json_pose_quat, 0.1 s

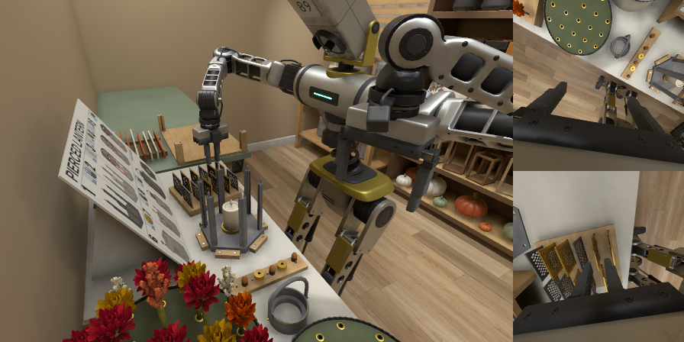R 357 -253 110, 0 0 -100, -99 -13 0, 23. L 306 352 311, 0 1 -100, 22 -98 -1, 110. Base. Camera 654 588 546, -43 -76 -48, -87 49 0
{"right": {"position": [0.357, -0.253, 0.110], "rotation": [0.001, -0.752, 0.659, 0.000], "gripper": 0.023}, "left": {"position": [0.306, 0.352, 0.311], "rotation": [0.003, -0.994, -0.109, -0.001], "gripper": 0.110}, "base": [0.000, 0.000, 0.000]}

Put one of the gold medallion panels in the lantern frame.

{"right": {"position": [0.358, -0.253, 0.106]}}
